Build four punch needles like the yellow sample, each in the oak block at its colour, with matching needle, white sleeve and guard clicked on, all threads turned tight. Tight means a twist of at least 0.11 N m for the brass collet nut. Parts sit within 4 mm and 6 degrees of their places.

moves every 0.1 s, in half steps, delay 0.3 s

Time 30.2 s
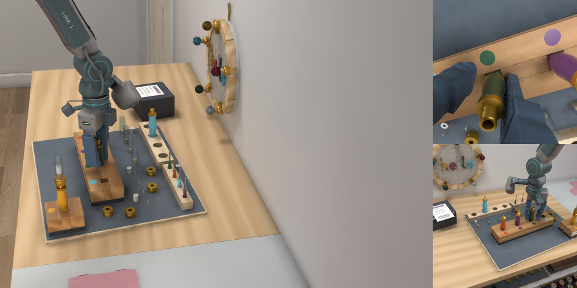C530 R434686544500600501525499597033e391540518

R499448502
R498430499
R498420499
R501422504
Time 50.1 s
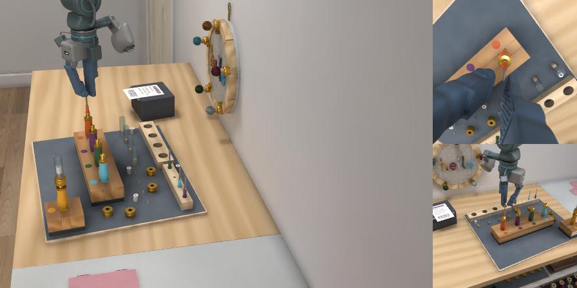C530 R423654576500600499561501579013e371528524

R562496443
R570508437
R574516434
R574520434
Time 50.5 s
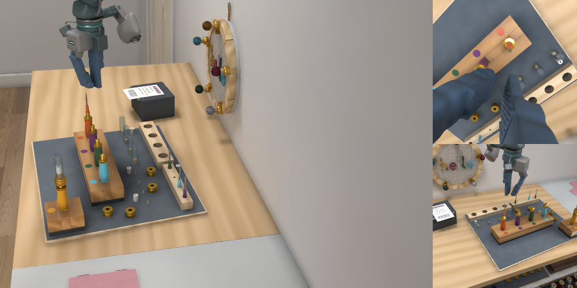C530 R431648569500600499561501579013e374527519

R574524434
R573528436
R573530436501500498500
R573530436
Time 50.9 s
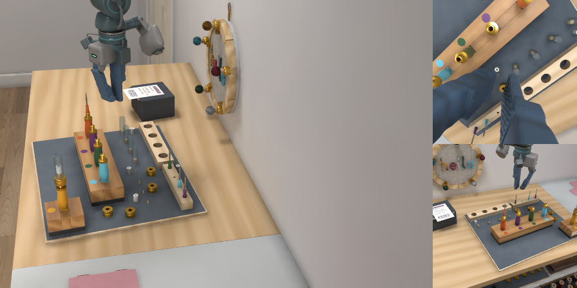C530 R445652557499600499561501579013e381530515

R571530435
R571532435
R570532437
R568534439
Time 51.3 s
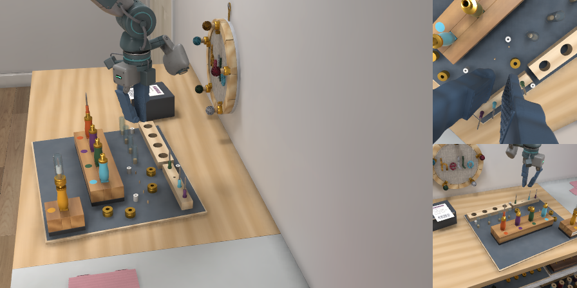C530 R463659542499600500561501579013e395539509

R566532440
R559530447
R551528454
R540524464501500498500
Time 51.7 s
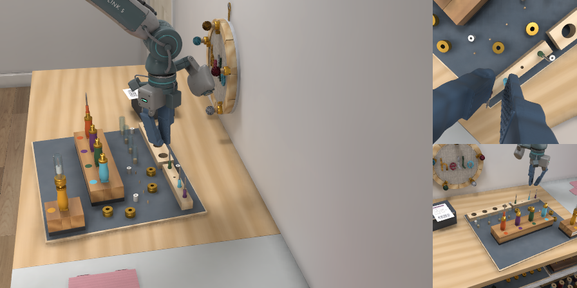C530 R479667528499600500561501579013e406548504

R531520472
R520516481
R510512488
R504506495
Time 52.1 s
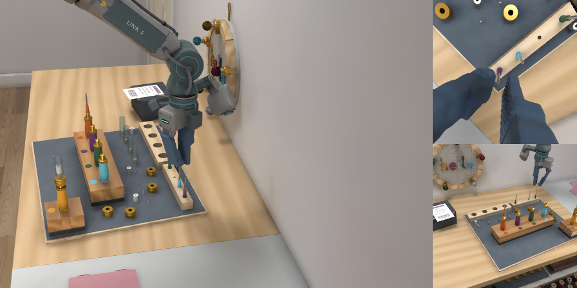C530 R489673520499600500561500579013e411555501

hold
hold
hold
hold
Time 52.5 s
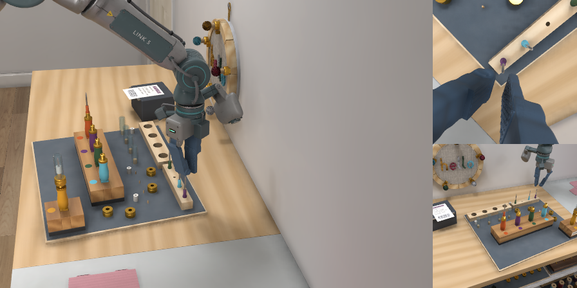C530 R492676517500600500561500579013e414559499

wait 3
R498502499
R498508499
R498516499
R498524499
R498532499
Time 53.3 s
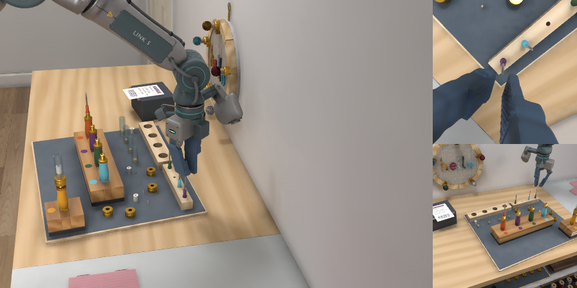C530 R492677517500600500561500579013e414559500

R498534499
R497528497
R497520495
R495514494
